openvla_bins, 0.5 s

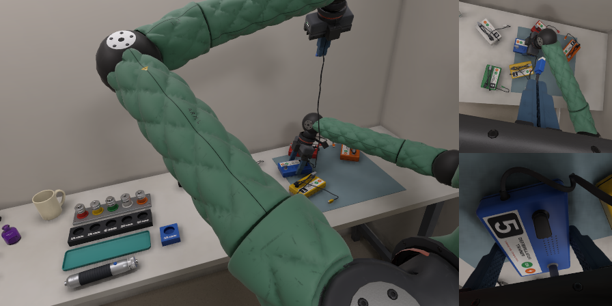R 285 57 1387, -26 84 47, 18 52 -84, 79. L 262 -289 904, 8 47 88, 97 -25 4, 1. Camera 845, -8 -84 -54

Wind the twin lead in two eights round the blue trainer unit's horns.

112 71 80 128 139 132 159 111 80 90 127 126 128 1
